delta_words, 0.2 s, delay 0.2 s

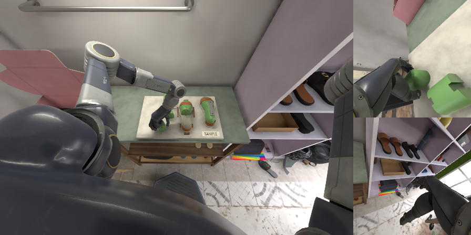R 504 320 -16, 0 100 10, 72 -7 69, 96, tips 15 -12 123, 21 106 124, 4 106 125, -13 107 122, -28 104 102. L -89 593 318, 10 94 -33, 96 0 29, 58, tips 16 -11 124, 23 -84 126, 7 -83 126, -10 -40 67, -21 -39 60. Base. Head 23 57. Camera 648, 0 84 54, 100 0 0

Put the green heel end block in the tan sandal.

R tipaway 0 L right 0 tipaway 0 close 14t499493500i500508500m500508500r500500500l500500500 B500500500 E500500
